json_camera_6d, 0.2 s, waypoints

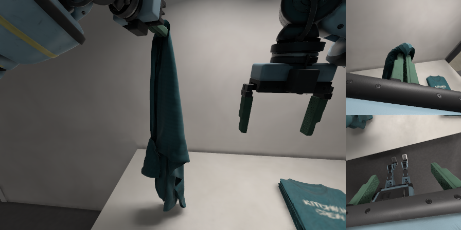R 204 24 296, 0 94 35, 99 3 -9, 110. L -32 -237 418, 46 -4 88, 88 16 -45, 4. Base. Head 6 20. Camera 1480, 0 -94 -34
{"right": {"position": [0.204, 0.024, 0.296], "rotation": [0.100, -0.345, 0.933, 0.995, 0.034, -0.094], "gripper": 0.110}, "left": {"position": [-0.032, -0.237, 0.418], "rotation": [0.126, -0.986, -0.112, 0.877, 0.163, -0.452], "gripper": 0.004}, "base": [0.000, 0.000, 0.000], "head": [0.101, 0.350]}

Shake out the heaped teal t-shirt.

{"right": {"position": [0.205, 0.024, 0.295], "rotation": [0.100, -0.346, 0.933, 0.995, 0.034, -0.094], "gripper": 0.110}, "left": {"position": [-0.038, -0.282, 0.401], "rotation": [0.128, -0.985, -0.113, 0.876, 0.165, -0.452], "gripper": 0.000}, "base": [0.000, 0.000, 0.000], "head": [0.101, 0.351]}
